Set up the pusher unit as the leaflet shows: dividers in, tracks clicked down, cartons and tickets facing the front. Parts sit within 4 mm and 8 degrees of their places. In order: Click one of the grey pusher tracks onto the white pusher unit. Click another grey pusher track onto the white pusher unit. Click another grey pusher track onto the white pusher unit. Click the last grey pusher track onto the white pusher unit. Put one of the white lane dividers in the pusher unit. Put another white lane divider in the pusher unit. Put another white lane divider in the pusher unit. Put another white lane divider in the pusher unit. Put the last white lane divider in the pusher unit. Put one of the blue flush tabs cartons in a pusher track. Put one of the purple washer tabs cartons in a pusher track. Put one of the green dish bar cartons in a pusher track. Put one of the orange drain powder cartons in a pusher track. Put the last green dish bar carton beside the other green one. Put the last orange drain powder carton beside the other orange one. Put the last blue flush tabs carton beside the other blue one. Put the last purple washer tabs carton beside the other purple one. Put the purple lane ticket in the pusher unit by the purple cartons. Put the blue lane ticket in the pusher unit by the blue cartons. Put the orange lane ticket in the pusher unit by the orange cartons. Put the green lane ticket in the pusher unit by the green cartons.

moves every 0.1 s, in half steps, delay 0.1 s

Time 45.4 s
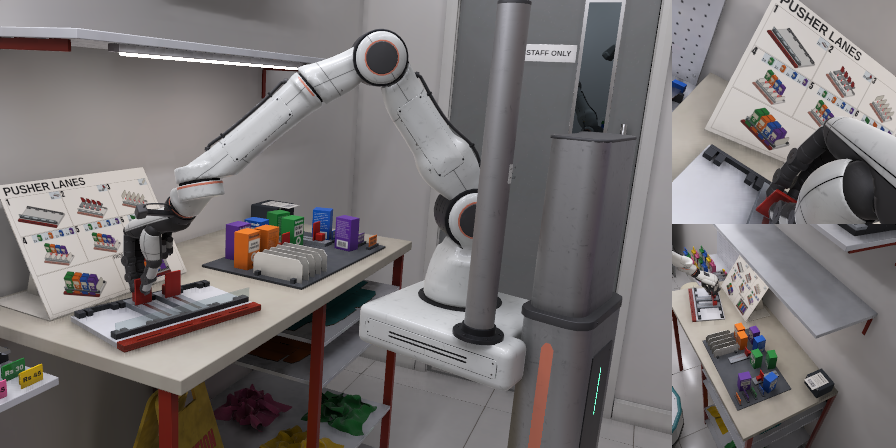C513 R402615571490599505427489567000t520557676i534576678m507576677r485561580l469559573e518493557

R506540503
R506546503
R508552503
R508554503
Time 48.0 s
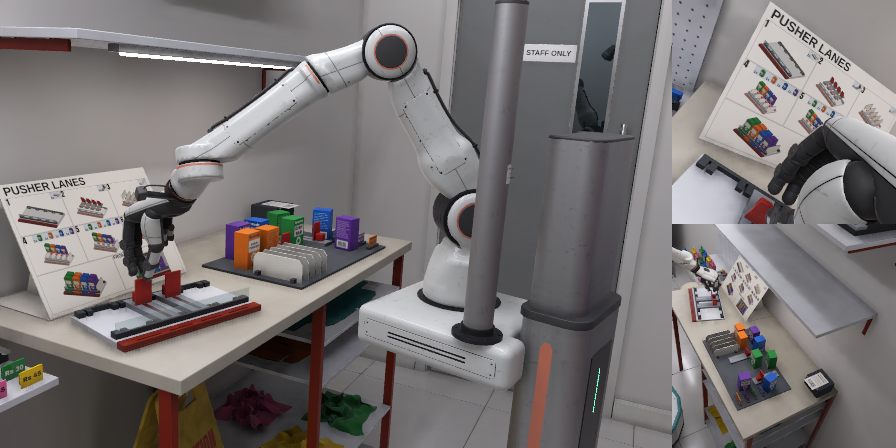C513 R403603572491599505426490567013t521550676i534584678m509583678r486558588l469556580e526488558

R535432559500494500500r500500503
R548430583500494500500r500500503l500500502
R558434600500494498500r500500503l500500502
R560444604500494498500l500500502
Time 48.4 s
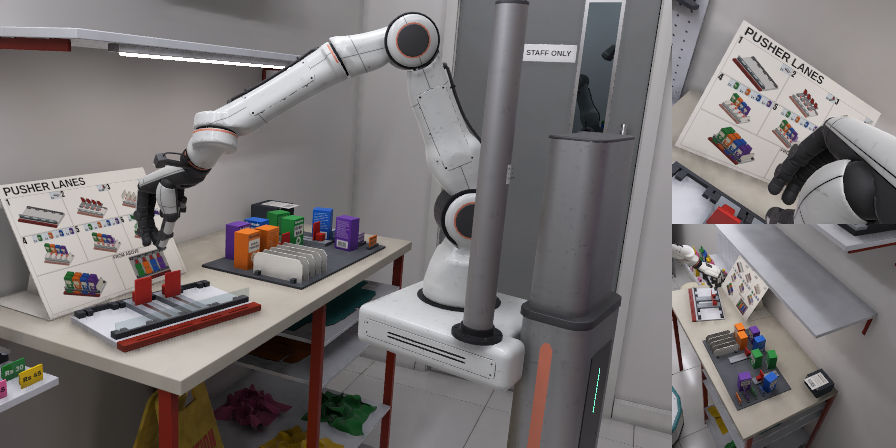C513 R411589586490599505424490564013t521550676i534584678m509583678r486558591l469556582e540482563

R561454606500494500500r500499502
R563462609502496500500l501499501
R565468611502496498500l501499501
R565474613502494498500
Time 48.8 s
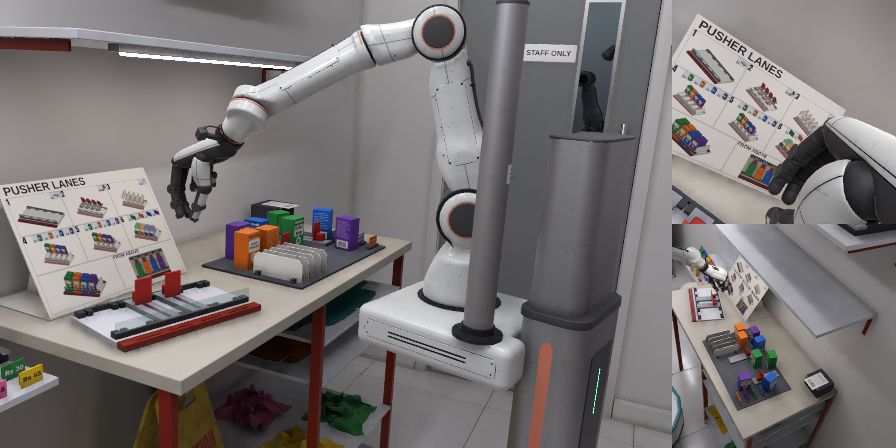C513 R422580606490599504421490561013t521550676i534584678m509584678r486557594l469556584e549479566

R561482606
R560488602502496500500
R558494600502494498500
R557500596
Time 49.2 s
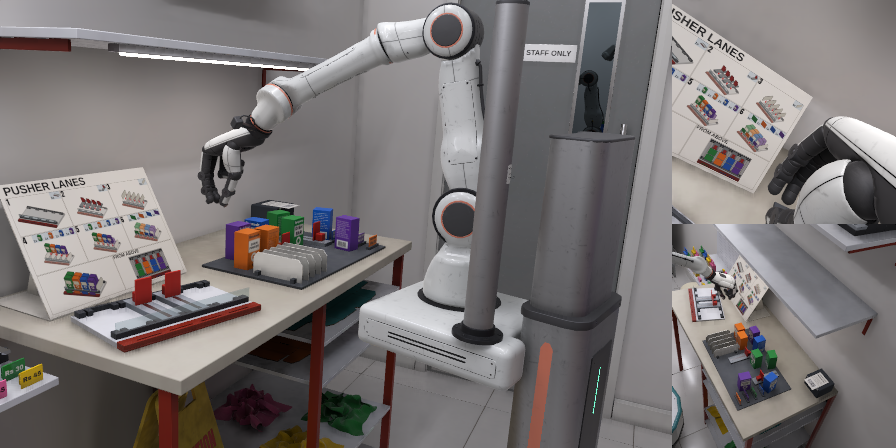C513 R434576630490599504419490558013t521550676i534584678m509584678r486557594l470555584e556478568

R555506593502496498500
R555510593502496500500
R556518598502494500500
R560528600502494498500
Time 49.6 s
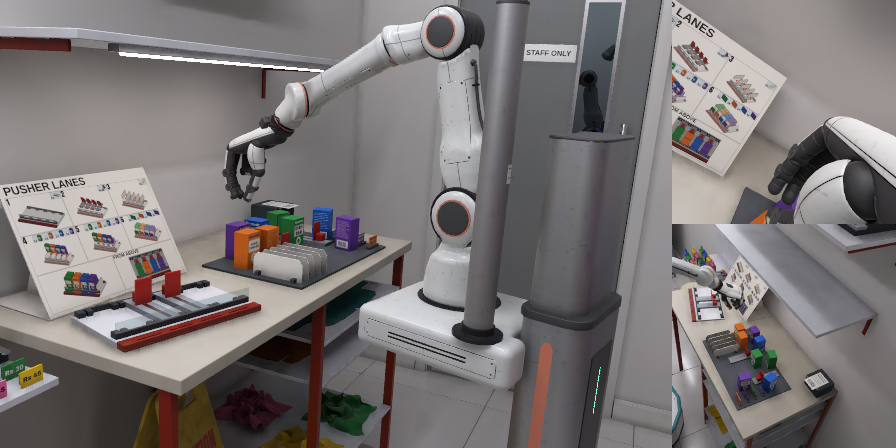C513 R447578653491599504416490554013t521550676i534584678m509584678r486557594l470555584e555479575

R562538602502496498500
R560548602504496500500
R558560600504494500500
R557570596502494498500
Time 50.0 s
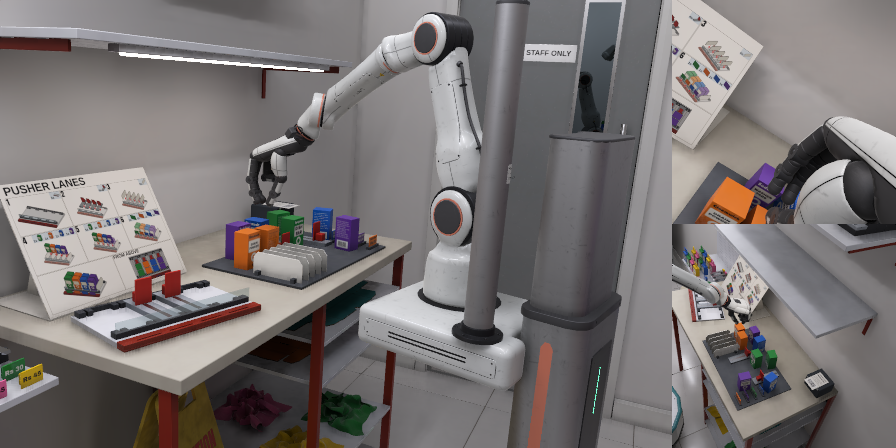C513 R457585672491599504415490551013t521550676i534584678m509584678r486557594l470555584e552481584

R550570581502496498500
R542564568504496500500
R527548544
R517534524
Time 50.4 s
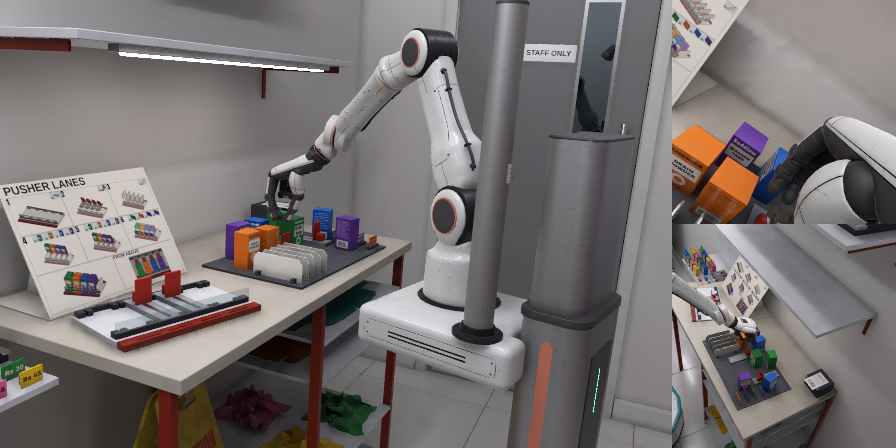C513 R467600691491599504412490547013t521550676i534584678m509584678r486557594l470555584e548488599

R507514507
hold
hold
R500498498
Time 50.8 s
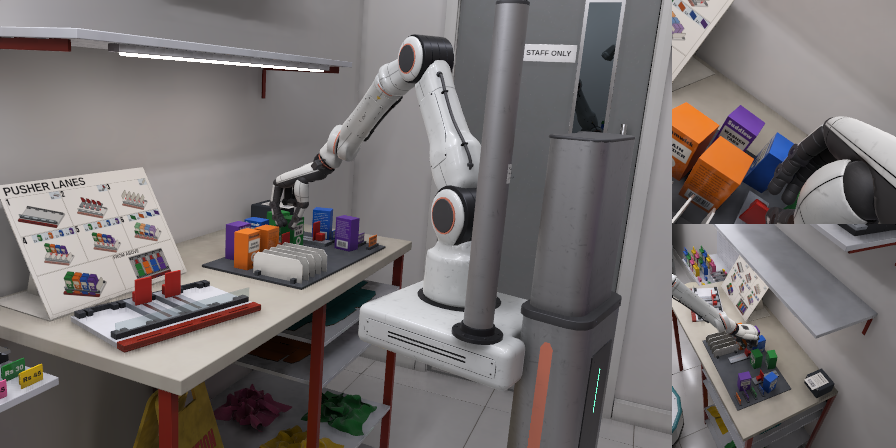C513 R470605695490599505412489547013t521550676i534584678m509584678r486557594l470555584e548490603

hold
hold
R498498498
R499496496
hold
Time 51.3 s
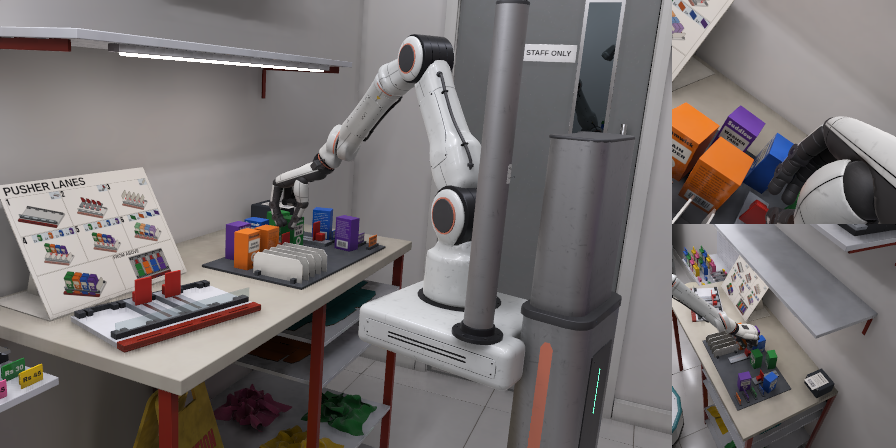C513 R469605695491599505412489547013t521550676i534584678m509584678r486557594l470555584e548490603

hold
hold
R500512500498498500500
R500526500
R502538498
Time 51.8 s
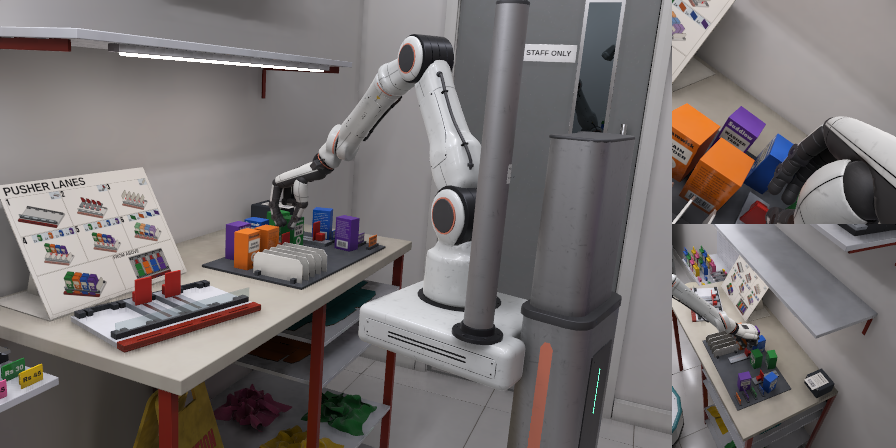C513 R469605694491599505412490547013t521550676i534584678m509584678r486557594l470555584e547490603

R502538498
R502530498
R502520498
hold
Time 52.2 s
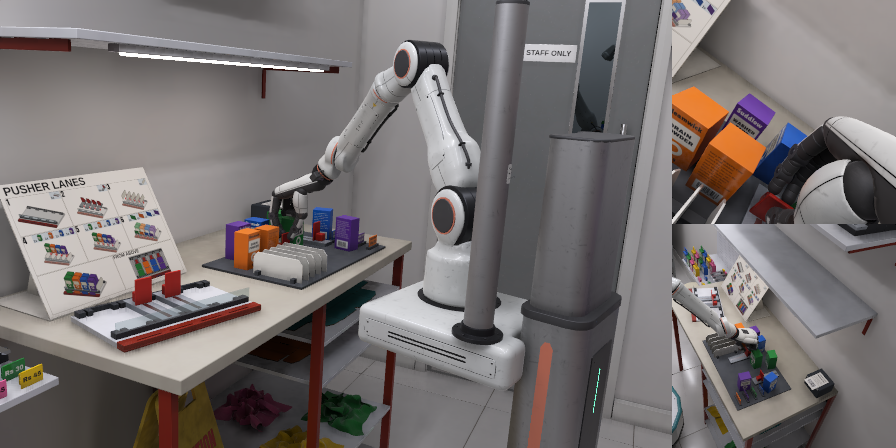C513 R469614694491600504412490546013t521550676i534584678m509584678r486557594l470555584e546493607

hold
hold
Rt500504501i500495500m500494500
hold
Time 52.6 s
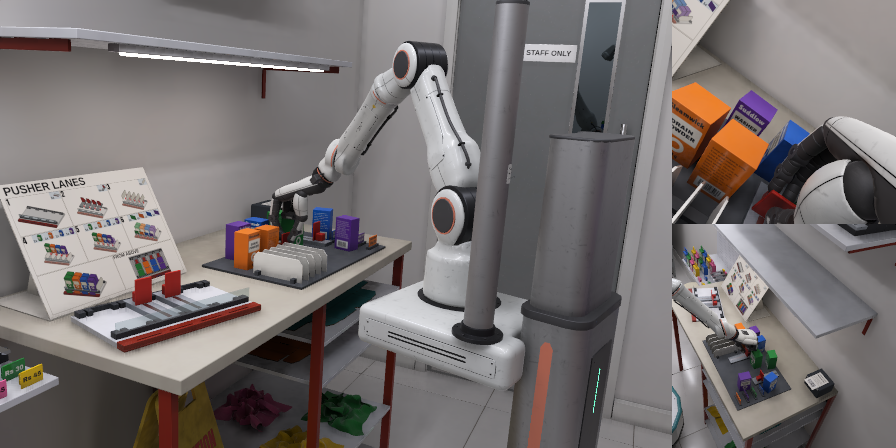C513 R469615694491599504412490546012t521550676i534583678m509583678r486557594l470555584e545493607

Rt500504500i500494500m500494500
Rt500506500i500494500m500494500
R500492498t500506500i500494500m500499500
R500480498t501509497i499496498m499496498r500500499l500500499
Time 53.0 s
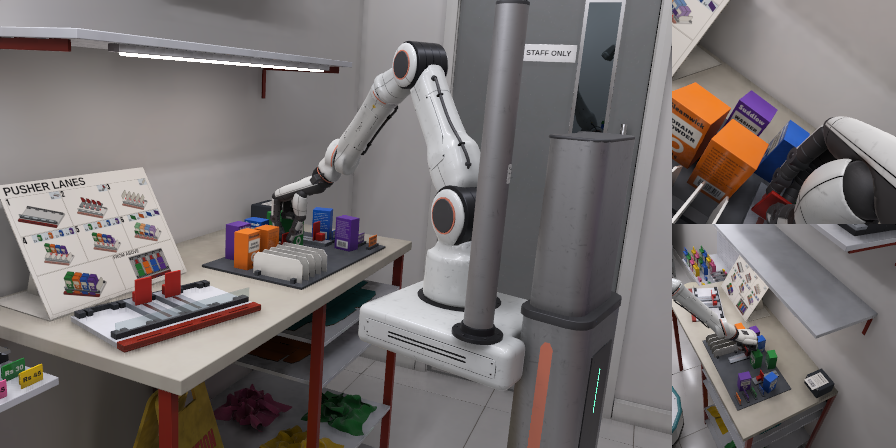C513 R469614694491599504412490546002t521554678i534577679m509577679r486557594l470555584e545493607

R500464498t502519493i498493496m499492495r500500496l501501497
R502448500t503526489i497490495m499487493l501501496
R502432498t503525490r500500496l501501496
R500412500i497488496m499487494r500500496l501501496
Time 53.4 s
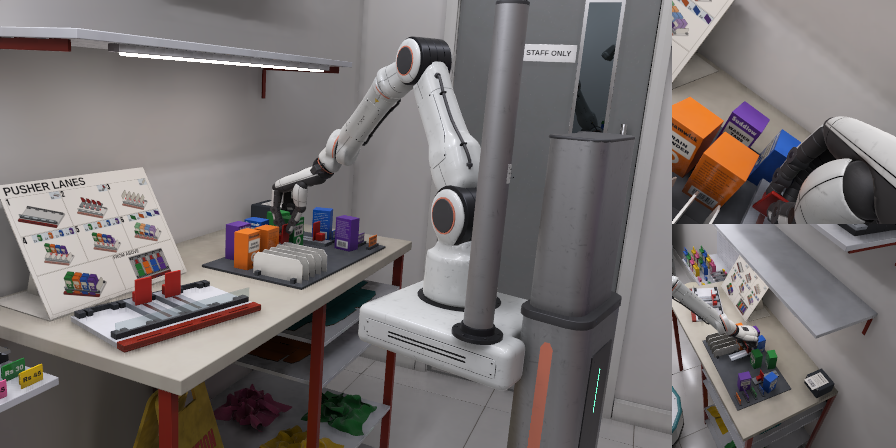C513 R469604694491599505412490546000t521556676i533577678m510577678r486557590l470556580e548490602

R500400498r500500496
R500394498r500501496l500501497
R497404494i498488495r500501496l500501497
R492420485
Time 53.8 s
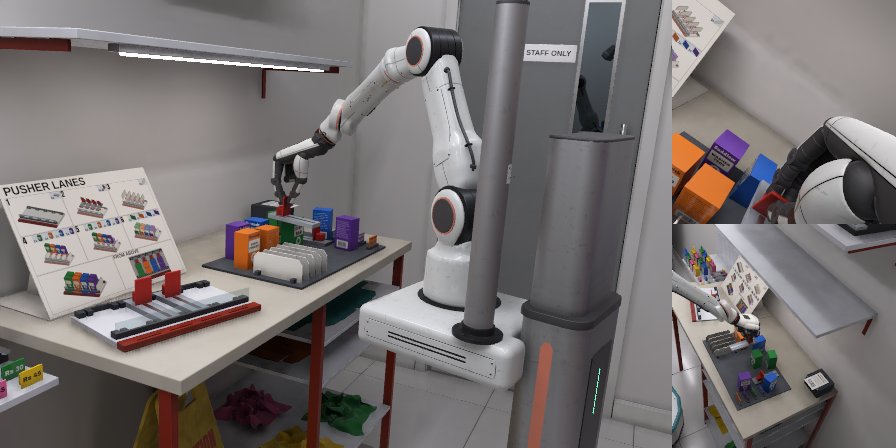C513 R469585694491599505412489547000t521556677i533576678m510576678r486557586l470557577e551486597

R477436461t503525490r500501496l500501497
R459442428502504498500
R442450400502506496500
R434460385502506496500i497489496r499502498l500501498
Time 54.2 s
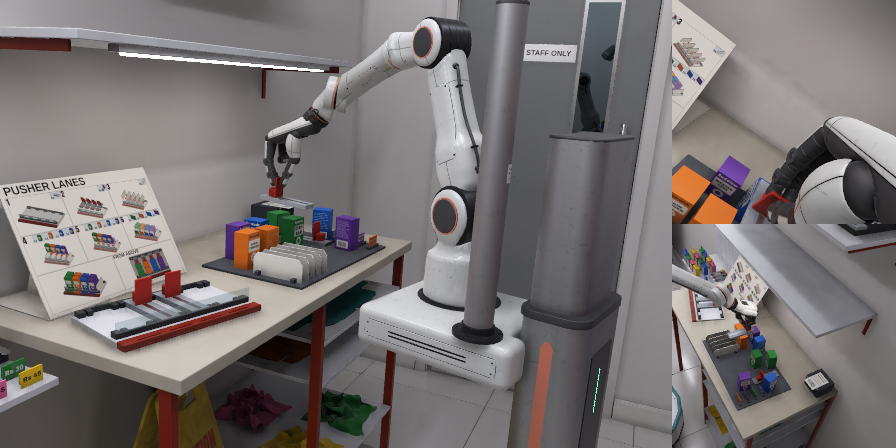C513 R463572684492599506413490548000t521556676i534576678m510576678r486558582l469559574e553482588

R430472382502506496500
R430478380500506498500
R429484378500506498500r500502499
R430488380500506498500
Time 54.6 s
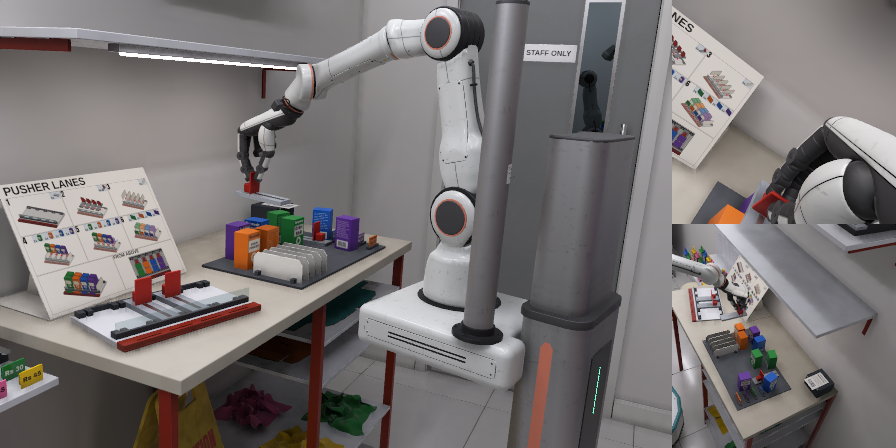C513 R448566658494600508415491552000t521556676i534576678m510576678r486560580l469560572e556479574

R432492383500506498500
R430494380500506498500
R432498381500506498500
R430502380498506498500
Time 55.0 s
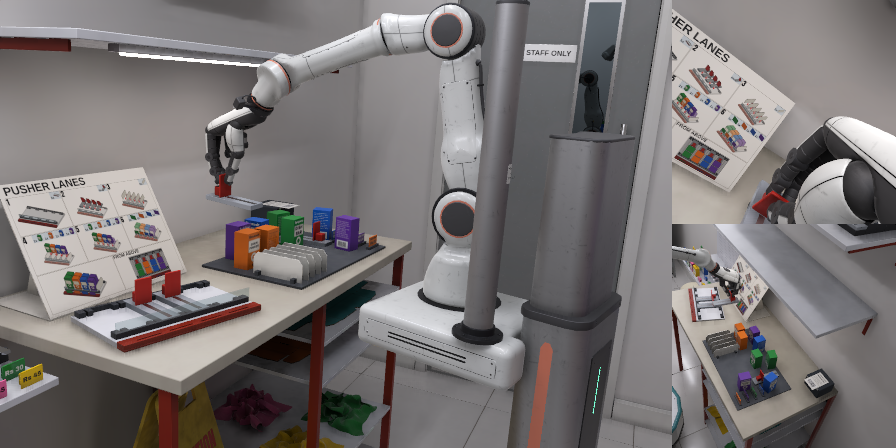C513 R433565632497599510418492556000t521556676i534576678m510576678r486561579l469560572e556478568

R432504383498506498500
R430508382500504498500
R430512382500504498500
R432516381500506498500
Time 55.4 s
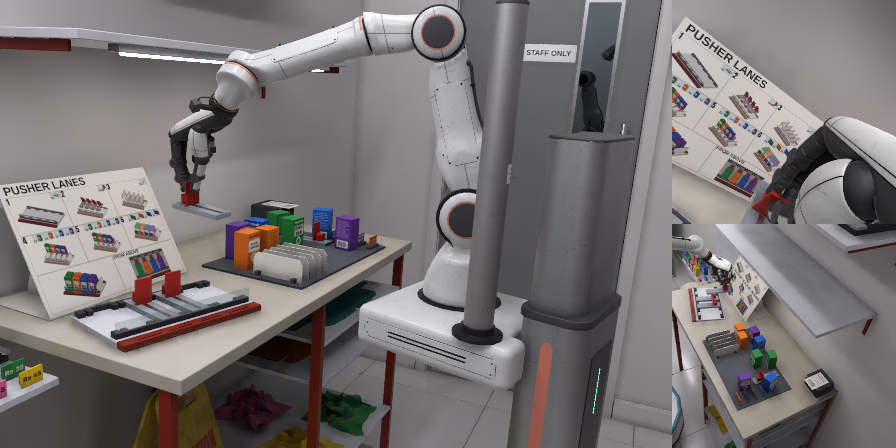C513 R416567604500599511420493560000t521556676i534576678m510576678r486561579l469560572e545480565

R432522381500506498500
R432528383500504498500
R433540387500504498500
R437552391500506498500
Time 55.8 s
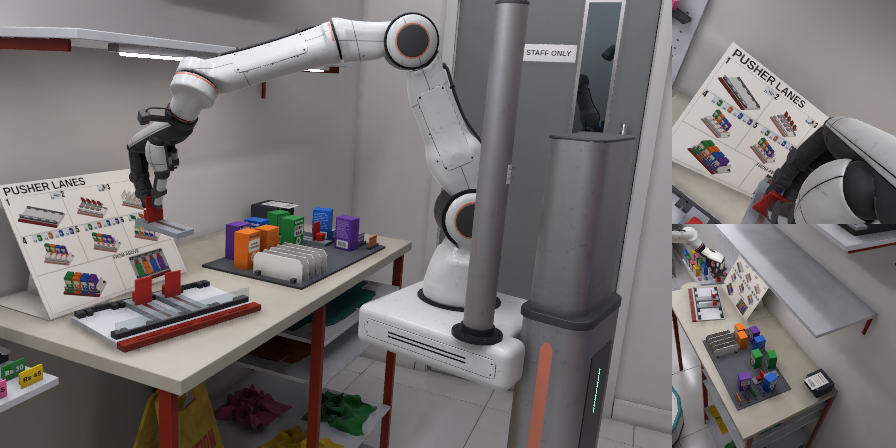C513 R403572581502599513423494563000t521556676i534576678m510576678r486561579l469560572e533484561

R444568402
R452586415500502500500
R467594439
R479600461
